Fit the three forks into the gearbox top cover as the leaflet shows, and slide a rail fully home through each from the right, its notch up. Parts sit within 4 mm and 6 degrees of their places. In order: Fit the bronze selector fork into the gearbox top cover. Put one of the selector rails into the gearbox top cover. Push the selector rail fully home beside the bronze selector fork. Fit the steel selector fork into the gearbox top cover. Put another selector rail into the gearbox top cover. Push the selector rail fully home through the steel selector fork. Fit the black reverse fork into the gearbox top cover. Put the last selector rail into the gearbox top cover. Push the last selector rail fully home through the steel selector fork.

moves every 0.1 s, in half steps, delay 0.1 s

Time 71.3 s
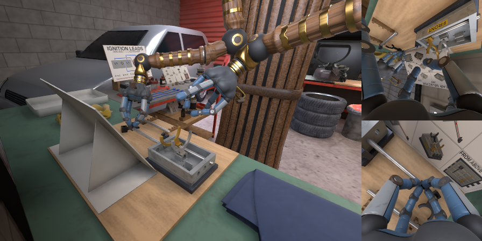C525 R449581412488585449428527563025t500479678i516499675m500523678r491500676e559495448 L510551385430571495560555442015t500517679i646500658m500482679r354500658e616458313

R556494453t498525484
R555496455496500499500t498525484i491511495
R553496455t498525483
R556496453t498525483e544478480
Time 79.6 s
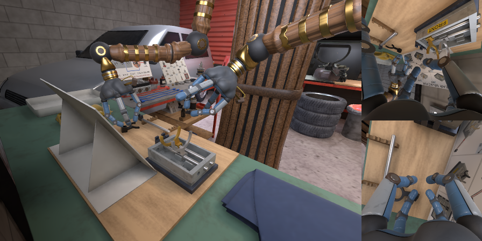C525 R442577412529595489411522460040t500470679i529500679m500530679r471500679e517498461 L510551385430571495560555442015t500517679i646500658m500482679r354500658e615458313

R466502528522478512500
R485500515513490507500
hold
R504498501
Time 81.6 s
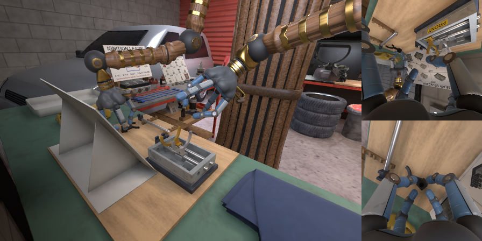C525 R435587421520597512417523449040t500470679i529500679m500530679r470500679e511497461 L510551385430571495560555442038t500529679i646500658m500472679r354500658e616458313

R506510501
hold
hold
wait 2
Rt500506500i496500500m500495500r505500500
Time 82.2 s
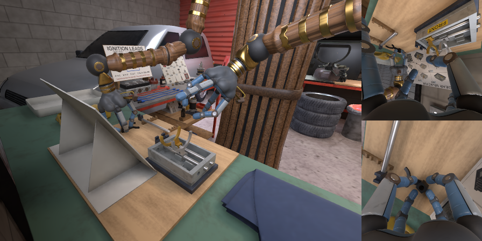C525 R435589421519597512417523449040t500470679i529500679m500530679r470500679e511497461 L510551385430571495560555442039t500529679i646500658m500470679r354500658e616458313

hold
Rt500506500i496500500m500494500r505500500
Rt500506500i495500500m500494500r505500500
Rt500506500m500494500r505500500
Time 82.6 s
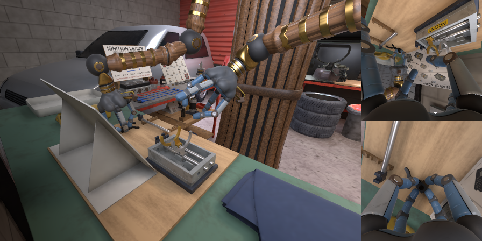C525 R435589421519597512417523449029t500477679i526500679m500525679r475500679e511497461 L510551385430571495560555442039t500529679i646500658m500470679r354500658e616458313

Rt500503500i495500500m500500499r505500500
Rt500500499i495500500r506500500
Ri495500500r506500500
Rt500503499i499500500m500498499r502500499
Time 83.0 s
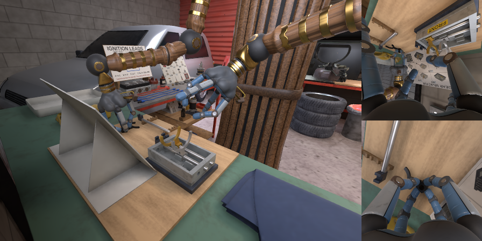C525 R435589421519597512417523449027t500478680i521500679m500525679r480500680e511497461 L510551385430571495560555442039t500529679i646500658m500470679r354500658e616458313

Rt500513494i487500492m500485493r515500491
Rt500521488i473500482m500472484r528500481
Rt500527483i464500474m500463476r537500473
R502492500t500520488i472500482m500470482r530499480
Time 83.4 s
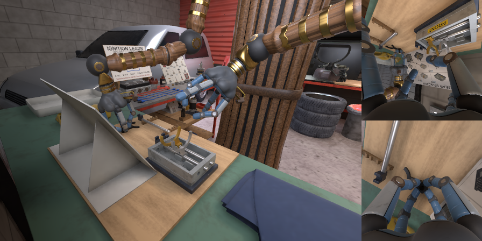C525 R435589421519597512417523449022t500481678i519500678m500523678r482501679e511497461 L510551385430571495560555442039t500529679i646500658m500470679r354500658e616458313

R502482500t500517490i476499485m500474485r526499483
R506464501498502500500
R510442500496508499500
R521420496492518499500t500519489i474500483m500473483r528499481
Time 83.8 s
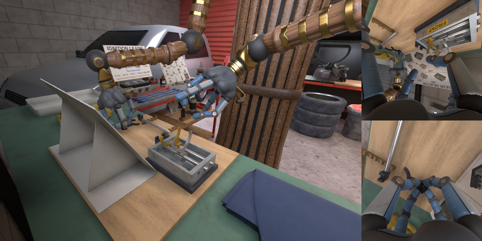C525 R435584421520598510416522450022t500481678i519500678m500523678r482501679e513498461 L510551385430571495560555442039t500529679i646500658m500470679r354500658e616458313

R534406492488530498500t500521488i471500481m500469481r531499479
R545400490484542497500t500523485i467500477m500466478r534499475
R556398486479552492500t500524485i466500476m500465477r536499474
R562400483476558487500
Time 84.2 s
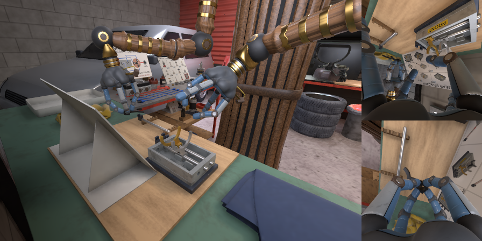C525 R442566419521598497407519467022t500482678i519500678m500523678r482501679e524499460 L510551385430571495560555442039t500529679i646500658m500470679r354500658e616458313

R566406484477562483500
R559426487479554482500
R543454490485536483500e530500504
R530474491488524486500e516500513
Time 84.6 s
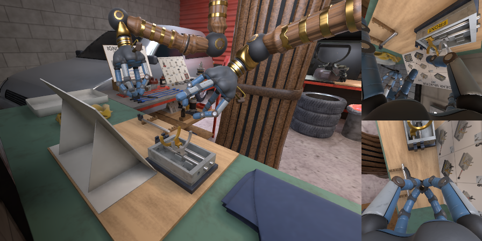C525 R456545414523592469404527508021t500482678i519500678m500522678r482501679e539499457 L510551385430571495560555442039t500529679i646500658m500470679r354500658e616458313

R525480495490522488500e517500509
R523480496490522488500e519498506
R527480495488522488500e524498500
R545478490483534481500 L502492500504508503500
